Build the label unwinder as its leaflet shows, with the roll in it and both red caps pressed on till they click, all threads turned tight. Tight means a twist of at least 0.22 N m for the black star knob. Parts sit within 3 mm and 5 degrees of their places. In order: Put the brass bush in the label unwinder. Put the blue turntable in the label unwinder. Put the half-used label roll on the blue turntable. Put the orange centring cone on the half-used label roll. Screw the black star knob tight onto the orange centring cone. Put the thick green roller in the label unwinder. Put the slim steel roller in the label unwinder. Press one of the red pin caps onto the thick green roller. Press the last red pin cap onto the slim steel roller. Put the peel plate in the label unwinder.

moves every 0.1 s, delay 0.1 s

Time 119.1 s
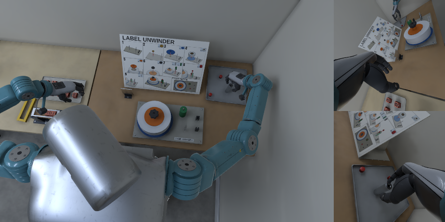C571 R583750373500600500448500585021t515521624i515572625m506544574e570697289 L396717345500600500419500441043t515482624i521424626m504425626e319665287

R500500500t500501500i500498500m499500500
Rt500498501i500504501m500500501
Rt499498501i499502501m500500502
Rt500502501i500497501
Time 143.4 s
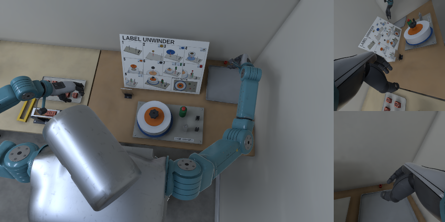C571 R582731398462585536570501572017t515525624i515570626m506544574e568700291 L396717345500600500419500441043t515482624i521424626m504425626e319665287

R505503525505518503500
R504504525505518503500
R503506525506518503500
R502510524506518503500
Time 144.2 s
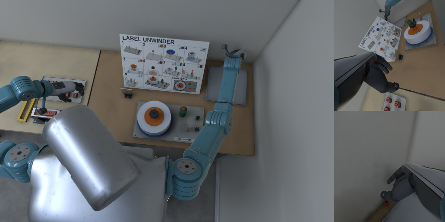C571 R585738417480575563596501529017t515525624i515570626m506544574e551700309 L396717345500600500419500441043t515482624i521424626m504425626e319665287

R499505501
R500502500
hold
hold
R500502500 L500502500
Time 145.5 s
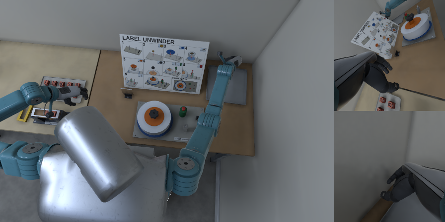C571 R585754418484574565597500524017t515525624i515570626m506544574e544717312 L396730345499600500419499441043t515482624i521424626m504425626e319678288

R500509500e493527502 L500510499e499512500
Re495515502 L500502499501500500500
R500499500
hold
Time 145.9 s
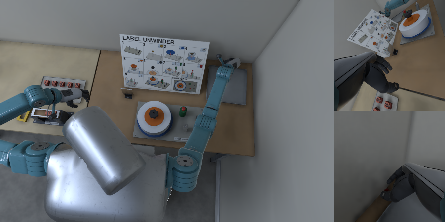C571 R586758418484574565597500524017t515525624i515570626m506544574e541728313 L396735345500600501419500441043t515482624i521424626m504425626e319682288

hold
hold
R500506500
R500511499500499500500
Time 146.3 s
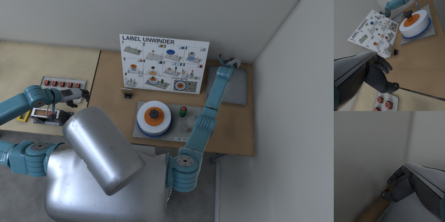C571 R586758418484574565597500524017t515525624i515570626m506544574e541727313 L396735345500600501419500441043t515482624i521424626m504425626e319682288

R500514499
R500512499
R500508500
R500504500
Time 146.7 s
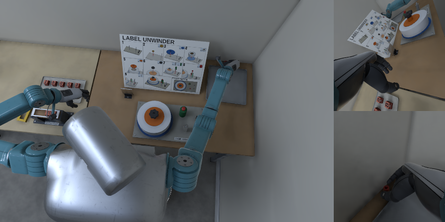C571 R585764418483574565597500525017t515525624i515570626m506544574e541728312 L396735345500600501419500441043t515482624i521424626m504425626e319682288

R500502500
hold
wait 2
Rt500503500i500495499
R500500499t500505500i500493500
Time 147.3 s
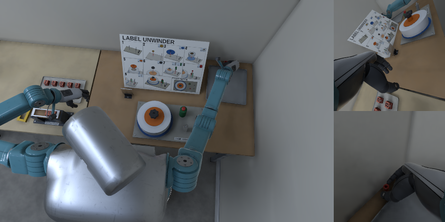C571 R585764418483574565597500525017t515525624i515570626m506544574e541728313 L396735345500600501419500441043t515482624i521424626m504425626e319682288

hold
Rt499505500i500495500
Rt500504500i501492499
Rt500504500
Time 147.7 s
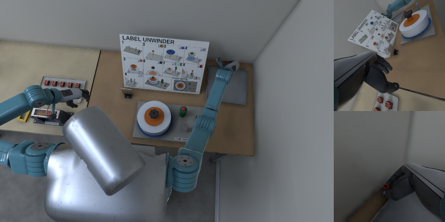C571 R585764417483574565597500525008t515530624i515563626m506544574e541728312 L396735345500600501419500441043t515482624i521424626m504425626e319682288

R500498500t500501500i500498500
R500495500t500505498i500496498m500500499
R500492499t500509497i501492497m500500497
R499489496t500506498i501494498
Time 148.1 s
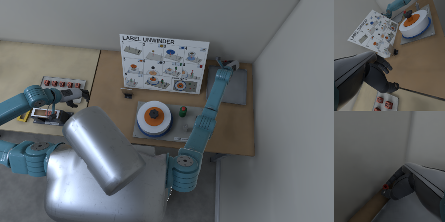C571 R585762417483574565597500525006t515531624i516560625m506544573e541728312 L396735345500600501419500441043t515482624i521424626m504425626e319682288

R499489493t500504499i501496499m500500497
R500490492m500500497
R500494493m500500497
R499497495m500500497
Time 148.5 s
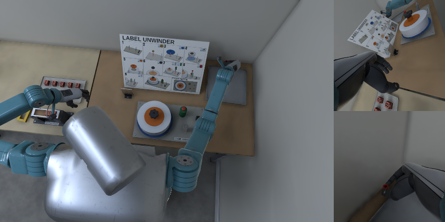C571 R585758414484574565597500524006t515531624i516560625m507544570e541731309 L396735345500600501419500441043t515482624i521424626m504425626e319682288

hold
hold
hold
R500497500e497497502 L500498500
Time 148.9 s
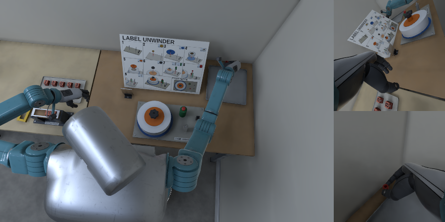C571 R585758413483574565597500525006t515531624i516560625m507544568e541732308 L396735345500600501419500441043t515482624i521424626m504425626e319682288

R500490500e493490503 L500491500e500495499
R500481500e491480504 L500482499e500489498
R500475500501500500500e491474503 L500476499e501486498
R500472500e492472503 L500473500e501485499
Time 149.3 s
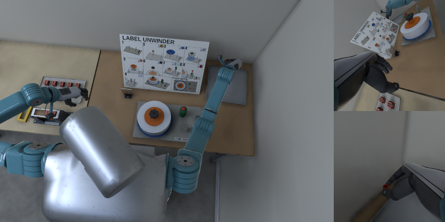C571 R585752414483574566597500525006t515531624i516560625m507544568e539728309 L396729344500600501419500441043t515482624i521424626m504425626e319680287

R500476500e494473503 L500477500e501486499
R500480500e495474502 L500480500e501487499
R500484500e495474502 L500482501e501488499
R499487500499500500500e496473502 L500486501e502490499
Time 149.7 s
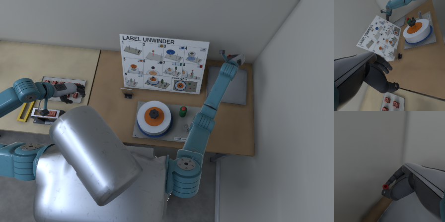C571 R585741414483573566597500525006t515531624i516560625m507544568e536713311 L396718345500600500419500441043t515482624i521424626m504425626e319672287

R499495500e497483502
hold
Rt501505499i500496499m500500499
hold
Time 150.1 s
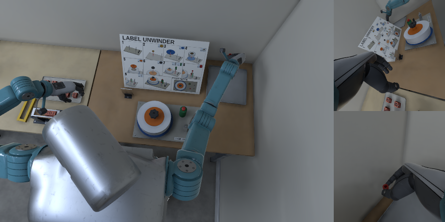C571 R585740414483574565597500525006t515531624i516560625m507544568e535709311 L396717345500600500419500441043t515482624i521424626m504425626e320671287

R500499500
hold
R501500497497499499500
R501501493493496498500
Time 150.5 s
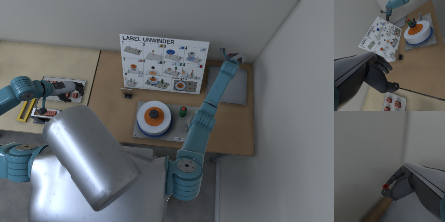C571 R585740413483574565597500525006t516532624i515560626m507544567e535709311 L396717345500600501419500441043t515482624i521424626m504425626e320671287

R501501489489493497500
R501501486486491495500
R499502485485491494500
R499503485485491494500
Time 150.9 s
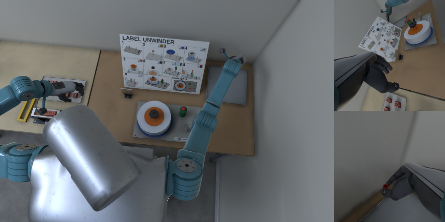C571 R585741408482585549594500535006t516532624i515560626m507544567e537709310 L396717345500600501419500441043t515482624i521424626m504425626e320671287

R498503485485490494500
R497503485485490493500
R496504485485490492500
R496504485486490492500
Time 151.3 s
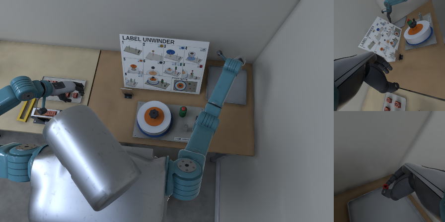C571 R584743400486595527588499548006t516532624i515560626m507544567e539708310 L396717345500600501419500441043t515482624i521424626m504425626e320671287

R495504486486491492500
R495505486486491491500
R494505485486490490500
R494505485487490490500
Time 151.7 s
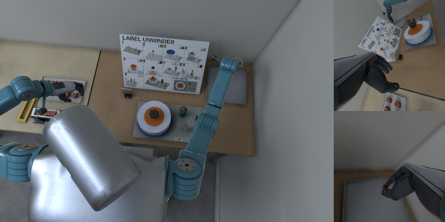C571 R582745392498600503579499561006t516532624i515560626m507544567e540710308 L396717345500600501419500441043t515482624i521424626m504425626e320671287

R493506486488491490500
R493507485488491489500
R493507486488490489500
R492507486488490489500
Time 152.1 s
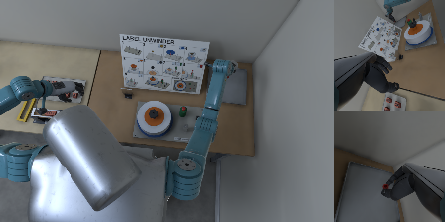C571 R580748386513598488571499571006t516532624i515560626m507544567e540713306 L396717345500600501419500441043t515482624i521424626m504425626e320671287

R492507486489490488500
R491509486489491487500
R492510486490491487500
R491510486490490487500
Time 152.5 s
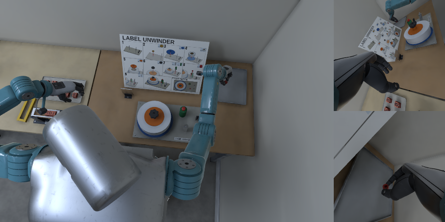C571 R577751380533591476560499580006t516532624i515560626m507544567e539717301 L396717345500600501419500441043t515482624i521424626m504425626e320671287

R491511486491490487500
R491513488491491486500
R493515490492491486500
R494516492493491487500
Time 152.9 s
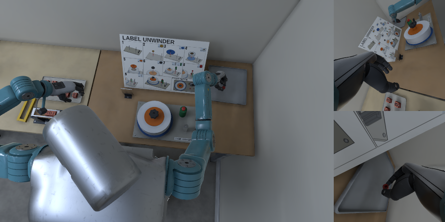C571 R575755374554579471548500588006t516532624i515560626m507544567e538722295 L396717345500600501419500441043t515482624i521424626m504425626e320671287

R496518495495494491500
R498519498497497495500
R499513499
R500505500
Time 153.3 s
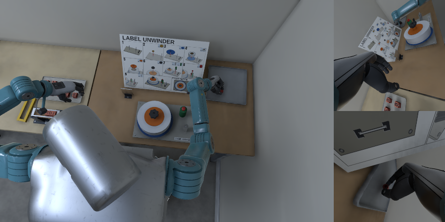C571 R574762372565570470541500591006t516532624i515560626m507544567e537724292 L396717345500600501419500441043t515482624i521424626m504425626e320671287

R500502500
hold
hold
Rt500503499i501497499
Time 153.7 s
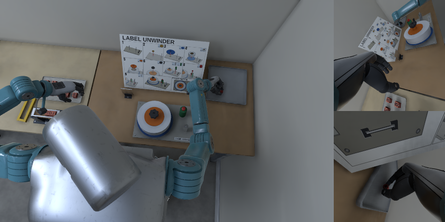C571 R574763372565570470541500591006t516532624i515560626m507544567e537724292 L396717345500600501419500441043t515482624i521424626m504425626e320671287

Rt500501500i500499500
R500500500t500499500i500501500
Rt500499500
Rt500498500i499502500
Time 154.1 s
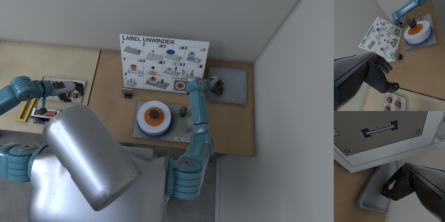C571 R574763372565570470541500591007t515530624i516561626m507544567e537724292 L396717345500600501419500441043t515482624i521424626m504425626e320671287

Rt500497500i499503500
Rt500494500i499507500m500500501
Rt500496500i500506500m500500502
Rm500501504
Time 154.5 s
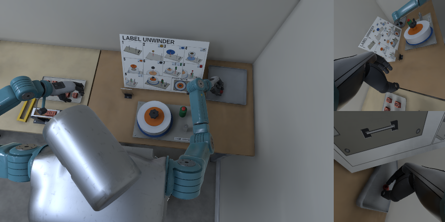C571 R574763372565570470541500591015t515525624i515567626m507544568e537724292 L396717345500600501419500441043t515482624i521424626m504425626e320671287

hold
Rm500500502
Rm499500502
hold
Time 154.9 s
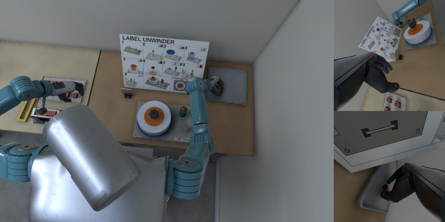C571 R574763372565570470541500591017t515525624i515569626m507544571e537724292 L396717345500600501419500441043t515482624i521424626m504425626e320671287

Rm500500502
R500499500
R501499500502499503500
R501498499504500507500m500500501
R502498499505500512500
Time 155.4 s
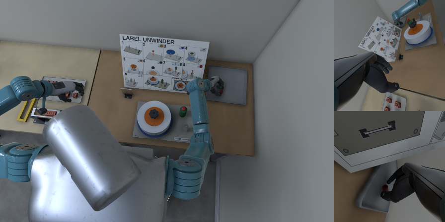C571 R574763372563572472540500591017t515525624i515569626m507544573e538724291 L396717345500600501419500441043t515482624i521424626m504425626e320671287

R503497499507500515500m500499501
R504496498508500517500
R503497498508500517500
R503497499507500517500
